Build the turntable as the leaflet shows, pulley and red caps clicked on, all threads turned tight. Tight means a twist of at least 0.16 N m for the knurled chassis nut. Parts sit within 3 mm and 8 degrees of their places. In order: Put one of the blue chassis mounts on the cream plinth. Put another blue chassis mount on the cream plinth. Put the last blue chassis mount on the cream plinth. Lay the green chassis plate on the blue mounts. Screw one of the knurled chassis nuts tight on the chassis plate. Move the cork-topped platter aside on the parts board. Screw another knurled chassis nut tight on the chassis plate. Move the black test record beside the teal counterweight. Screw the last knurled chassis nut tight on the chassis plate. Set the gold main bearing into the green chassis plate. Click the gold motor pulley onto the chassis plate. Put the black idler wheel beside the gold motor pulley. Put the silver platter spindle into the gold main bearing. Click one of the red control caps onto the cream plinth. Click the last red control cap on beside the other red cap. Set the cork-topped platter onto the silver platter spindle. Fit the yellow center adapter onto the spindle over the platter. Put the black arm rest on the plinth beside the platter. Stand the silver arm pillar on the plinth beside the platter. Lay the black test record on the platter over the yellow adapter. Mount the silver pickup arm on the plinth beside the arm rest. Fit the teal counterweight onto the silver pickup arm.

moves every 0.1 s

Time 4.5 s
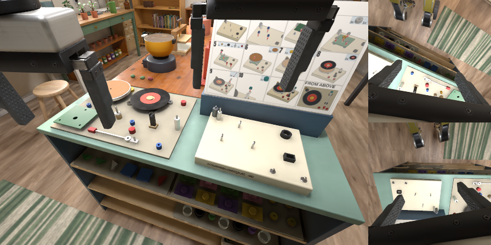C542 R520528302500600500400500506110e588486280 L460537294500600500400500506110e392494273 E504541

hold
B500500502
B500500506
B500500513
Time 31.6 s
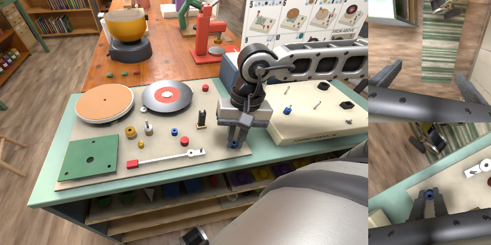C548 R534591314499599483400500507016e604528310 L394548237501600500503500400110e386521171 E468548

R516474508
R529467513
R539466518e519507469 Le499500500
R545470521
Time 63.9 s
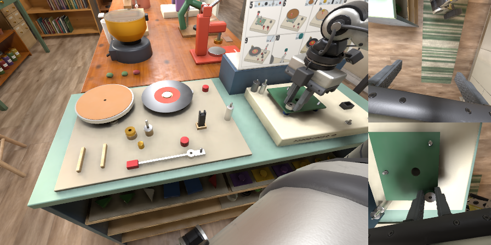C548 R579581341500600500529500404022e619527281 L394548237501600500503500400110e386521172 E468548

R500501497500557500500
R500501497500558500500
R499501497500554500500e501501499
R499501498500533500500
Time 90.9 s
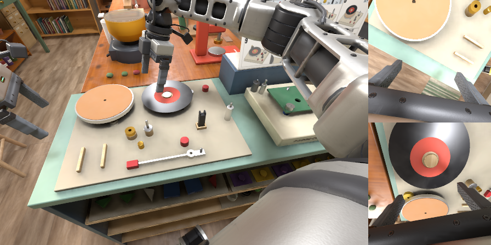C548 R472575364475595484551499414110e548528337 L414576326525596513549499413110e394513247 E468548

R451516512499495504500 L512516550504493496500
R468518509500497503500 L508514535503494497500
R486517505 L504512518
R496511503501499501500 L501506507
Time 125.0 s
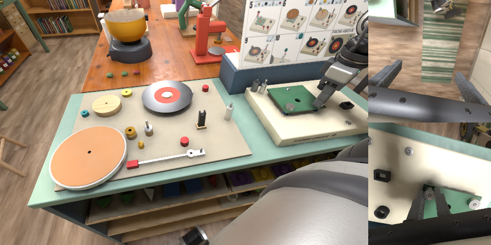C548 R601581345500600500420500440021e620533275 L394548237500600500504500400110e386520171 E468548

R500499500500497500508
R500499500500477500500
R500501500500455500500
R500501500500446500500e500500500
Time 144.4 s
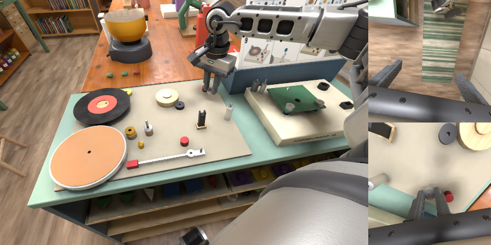C548 R526585365500600501419499558021e584526327 L393548237500600500503500400110e385521172 E468548

R558485477499477500500
R559485480499475499500
R560486484499474499500
R562487489499475499500
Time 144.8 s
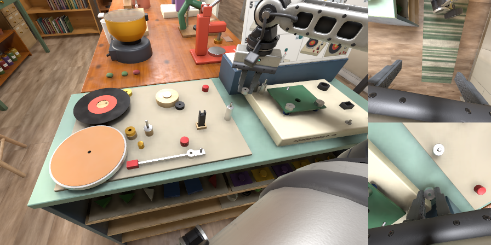C548 R552579357500600500403500524021e604527311 L393548237500600500503500400110e385521172 E468548

R562487498500478500500
R561487507500481500500
R558488516500485499500
R551491521500490499500
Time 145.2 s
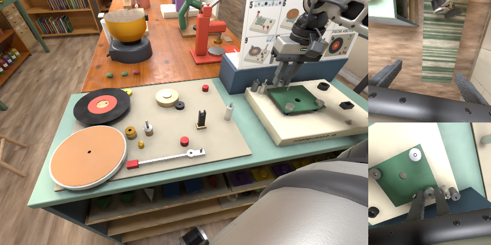C548 R578574361499600500400499499021e612528298 L393548237500600500503500400110e385521172 E468548

R536496517500494499500
R520501510500496499500
R508502505
hold
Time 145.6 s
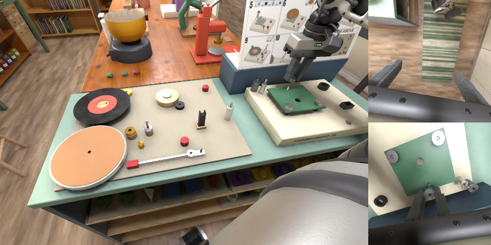C548 R585574365500600500400500494021e612528298 L393548237500600500503500400110e385521171 E468548

hold
R500500500
R500501500
R500506497e502505497 Le499500500
R501512494
R501513496
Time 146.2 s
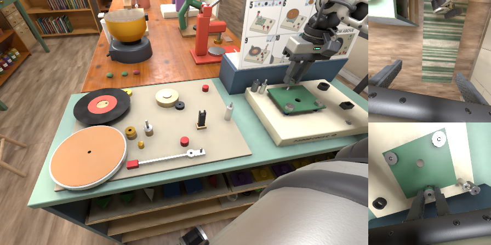C548 R585576364500600500400500494021e613529297 L393548237500600500503500400110e385521172 E468548

R500512497
R499508499
R500503500
hold
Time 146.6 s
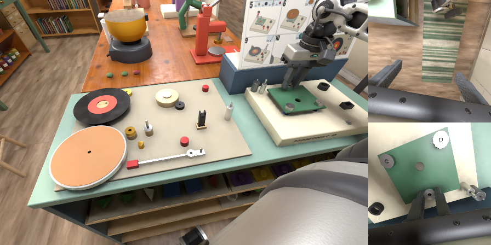C548 R586580363500600500400500494021e613529296 L393548237500600500503500400110e385521172 E468548

hold
R500501500
R500502500500504500500
R500502500500521500500
R500501500500539500500
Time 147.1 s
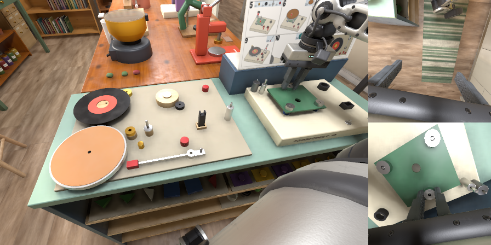C548 R586580363500600500401500516021e613529296 L393548237500600500503500400110e385521172 E468548

R500501500500547500500
R500501500500548500500
R500501500500549500500
R500501500500549500500
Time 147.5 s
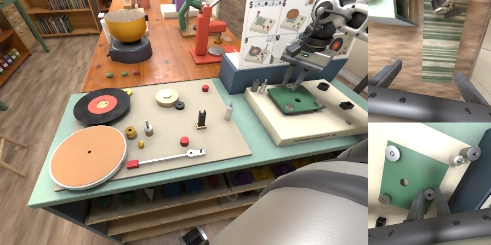C548 R586580363500600500438500578021e613529297 L393548237500600500503500400110e385521172 E468548

R500501500500549500500e499502499
R500501500500549500500
R500501500500548500500
R500501500500545500510
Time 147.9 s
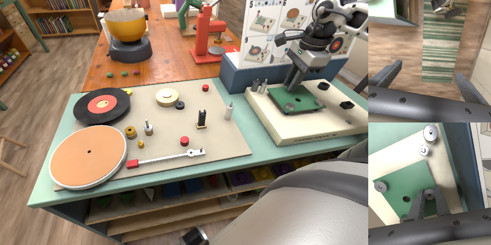C548 R586580363500600500506500600024e613529297 L393547237500600500503500400110e385521172 E468548

R500501500500529500508
R500500500500507500500
R500499500500479500500
R500500500500457500500
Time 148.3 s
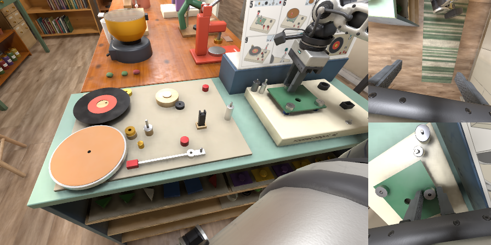C548 R586580363500600500500500600029e613528296 L393547237500600500503500400110e385521172 E468548

R500500500500448500500e500503500 Le499500500
R500500500500447500500
R500499500500447500500
R500500500500447500500
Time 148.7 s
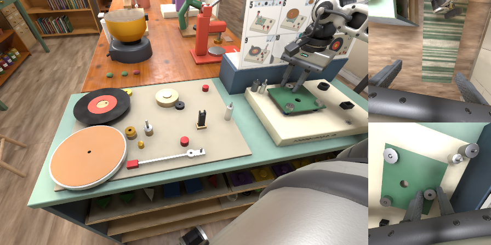C548 R586580363500600500428500569029e613529296 L393547237500600500503500400110e385521172 E468548

R500500500500448500500
R500500500500448500500
R500500500500447500500
R500500500500451500482e499502500
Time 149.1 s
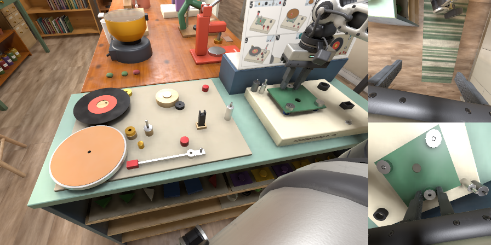C548 R586580363500600500400500497028e613528296 L393547237500600500503500400110e385521172 E468548

R500500500500469500500 Le501498500
R500500500500492500500
R500500500500521500500e499501500
R500500500500543500500
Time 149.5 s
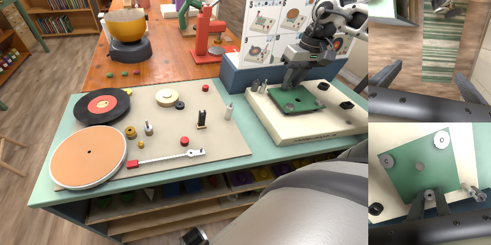C548 R586580363500600500400500502022e613528296 L393547237500600500503500400110e386521172 E468548

R500500500500552500500
R500500500500553500500
R500500500500553500500
R500500500500552500500e500503500 Le499500500
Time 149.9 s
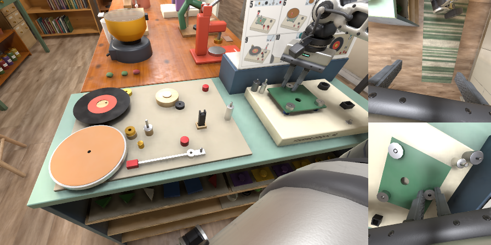C548 R585580363500600500432500573021e613528296 L393547237500600500503500400110e386521172 E468548

R500500500500552500500
R500500500500553500500
R501500500500553500500
R501500500500549500510
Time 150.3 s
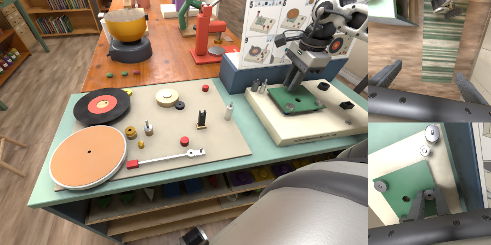C548 R586580363500600500504500600027e613529296 L393547237500600500503500400110e385521172 E468548

R501500500500531500508
R500500500500508500500
R499500500500479500500
R499500500500457500500
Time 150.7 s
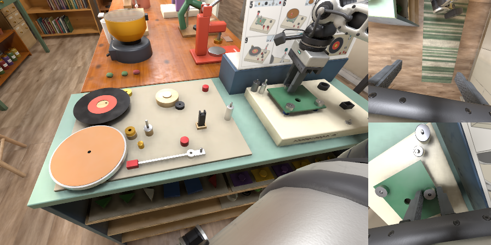C548 R586580363500600500499500600029e613529296 L393547237500600500503500400110e385521172 E468548

R500500500500448500500e499502500
R500500500500447500500
R500500500500448500500
R500500500500448500500
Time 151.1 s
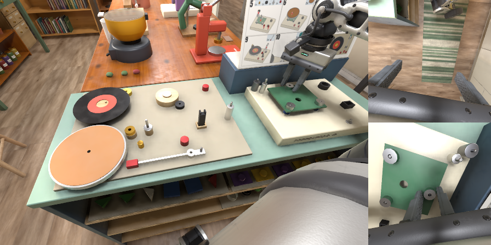C548 R586580363500600500428500569029e613528296 L393547237500600500503500400110e385521172 E468548

R500500500500447500500
R500500500500447500500
R500500500500447500500e500503500 Le499500500
R500500500500451500482
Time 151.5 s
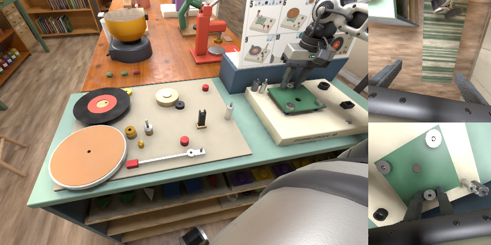C548 R585580363500600500400500497029e613529296 L393547237500600500503500400110e385521172 E468548

R500499500500469500500
R500500500500493500500
R500500500500521500500
R500500500500543500500
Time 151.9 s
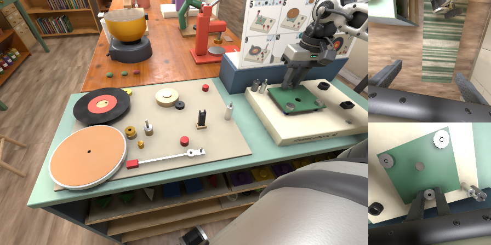C548 R586580363500600500400500502022e613529296 L393547237500600500503500400110e385521172 E468548

R500500500500551500500
R500500500500552500500
R500500500500553500500
R500500500500553500500e500503500 Le499500500
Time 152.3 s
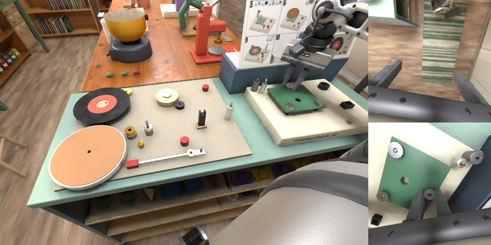C548 R586580363500600500432500573022e613528296 L393547237500600500503500400110e385521172 E468548

R500500500500553500500
R500500500500553500500
R500500500500553500500
R500500500500549500500
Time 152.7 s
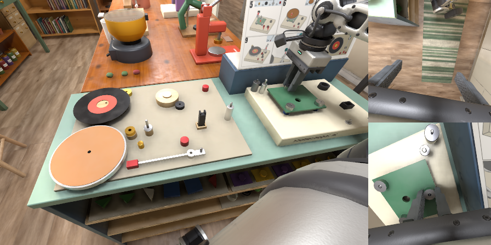C548 R586580363500600500505500600022e613529296 L393547237500600500503500400110e385521172 E468548

R500500500500530500500
R500500500500510500500
hold
hold
R500500500500501500510
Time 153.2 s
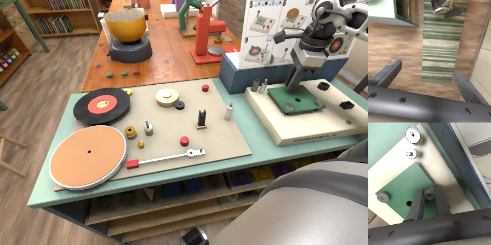C548 R586580363500600500522500598022e613529296 L393547237500600500503500400110e385521172 E468548

R500500500500497500507
R500500500500478500500
R500500500500458500500
R500500500500448500500
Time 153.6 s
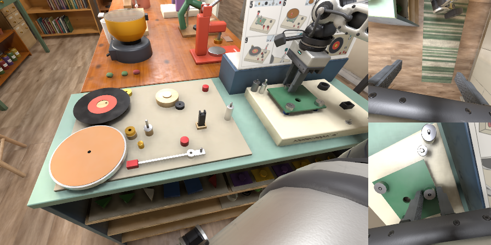C548 R586580363500600500490500599029e613528296 L393547237500600500503500400110e385521172 E468548

R500500500500447500500
R500500500500447500500
R500500500499447500500
R500500500499448500500e500502501
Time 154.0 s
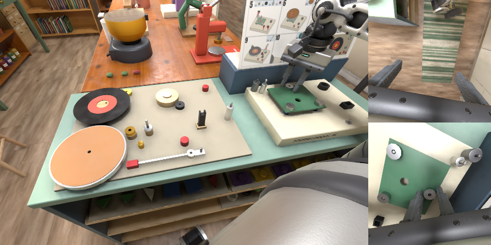C548 R586580363500600500421500561029e613528296 L393547237500600500503500400110e385521172 E468548

R500500500500448500500
R500500500500447500500
R500500500500451500482
R500500500500469500500
